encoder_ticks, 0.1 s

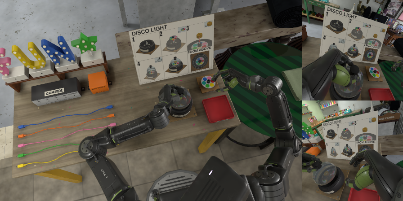R joints 33 47 -3 110 80 -76 46, 498 -226 175, 2 77 -64, 100 -1 1, 42, tips 15 18 124, 23 75 125, 6 75 125, -10 40 66, -22 39 60. L joints 75 29 -72 118 34 -69 122, 504 -56 165, 20 -76 -61, -97 -26 1, 9, tips 15 -29 124, 16 -63 126, 6 -44 66, -10 -40 58, -21 -40 53. Torso joints 372. Base. Camera 81 135 1084, 41 -5 -91, -21 -98 -4
2422,2583,2016,3294,2960,1188,2570,42,15,18,124,23,75,125,6,75,125,-10,40,66,-22,39,60,2899,2380,1228,3388,2431,1267,3440,9,15,-29,124,16,-63,126,6,-44,66,-10,-40,58,-21,-40,53,372,0,0,2048

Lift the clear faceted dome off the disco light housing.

2422,2583,2017,3294,2960,1188,2570,42,15,18,124,23,75,125,6,76,125,-10,40,65,-21,39,60,2926,2374,1249,3385,2469,1247,3428,0,17,-43,120,18,-47,121,6,-44,63,-10,-41,57,-21,-41,51,372,0,0,2048
